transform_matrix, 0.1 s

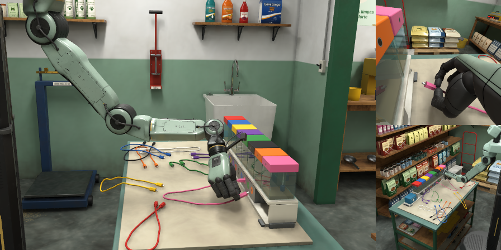R 619 -442 57, 34 -32 -88, -68 -73 1, 0, tips 23 47 129, 30 65 131, 8 55 75, -14 53 67. Base. Camera 31 -1440 595, 37 90 -24, 93 -37 2
matrix: 0.646 -0.685 0.337 0.619 -0.604 -0.729 -0.323 -0.442 0.467 0.005 -0.884 0.057; gripper: 0.000; thumb: 0.023 0.047 0.129; index: 0.030 0.065 0.131; middle: 0.008 0.055 0.075; ring: -0.014 0.053 0.067
base: 0.000 0.000 0.000

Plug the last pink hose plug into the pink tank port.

matrix: 0.710 -0.638 0.299 0.616 -0.574 -0.770 -0.279 -0.453 0.408 0.027 -0.912 0.084; thumb: 0.024 0.061 0.122; index: 0.027 0.052 0.123
